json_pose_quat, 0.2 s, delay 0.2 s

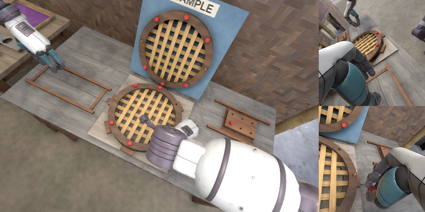R 612 -131 136, 2 0 -100, 84 -55 2, 4, tips 22 46 152, 34 69 154, 8 72 154. L 655 443 202, 1 -2 -100, 8 100 -2, 42, tips 21 -26 153, 29 -89 154, 6 -89 155. Base. Camera 386 -57 729, 48 7 -87, 37 -92 13
{"right": {"position": [0.612, -0.131, 0.136], "rotation": [0.006, 0.880, 0.474, 0.007], "gripper": 0.004, "thumb": [0.022, 0.046, 0.152], "index": [0.034, 0.069, 0.154], "middle": [0.008, 0.072, 0.154]}, "left": {"position": [0.655, 0.443, 0.202], "rotation": [0.007, 0.042, 0.999, -0.011], "gripper": 0.042, "thumb": [0.021, -0.026, 0.153], "index": [0.029, -0.089, 0.154], "middle": [0.006, -0.089, 0.155]}, "base": [0.000, 0.000, 0.000]}

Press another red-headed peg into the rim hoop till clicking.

{"right": {"position": [0.573, -0.079, 0.114], "rotation": [0.003, 0.880, 0.475, 0.003], "gripper": 0.000, "thumb": [0.023, 0.065, 0.145], "index": [0.032, 0.059, 0.150], "middle": [0.008, 0.061, 0.149]}, "left": {"index": [0.029, -0.088, 0.154], "middle": [0.006, -0.089, 0.154]}}
